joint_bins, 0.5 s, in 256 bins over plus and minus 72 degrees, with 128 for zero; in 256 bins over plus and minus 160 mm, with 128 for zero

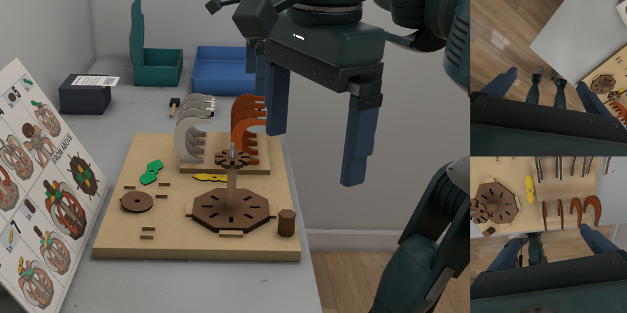R joints 70 108 -65 133 -82 90 50, 258 -410 222, 1 0 -100, -38 -92 -1, 110. L joints 111 22 -94 76 -72 98 -125, 512 94 339, 0 0 -100, 0 -100 0, 110. Torso joints 417. Base. Camera 820 475 563, -45 -77 -44, -87 50 2

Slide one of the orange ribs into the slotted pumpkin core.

131 127 125 128 127 129 141 255 128 128 128 128 128 128 128 255 127 128 128 128
